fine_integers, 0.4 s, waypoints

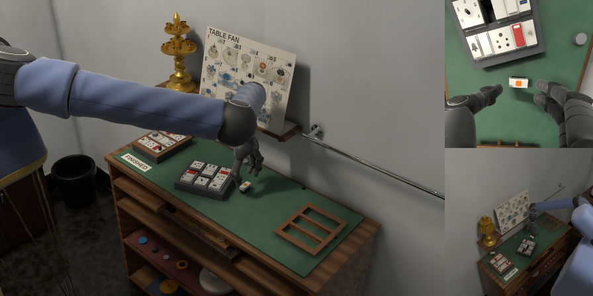R 795 -407 87, 2 0 -100, 100 1 2, 62, tips 0 -43 176, 15 42 178, -15 42 178. Base. Camera -388 -1335 1238, 62 55 -56, 66 -75 -1
79469,-40681,8708,21981,22266,287,6244,0,-4313,17628,1517,4194,17780,-1517,4167,17813,0,0,0

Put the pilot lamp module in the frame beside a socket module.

79450,-40619,8544,21969,22271,291,6254,0,-4306,17627,1517,4150,17775,-1517,4068,17813,-2,4,-2
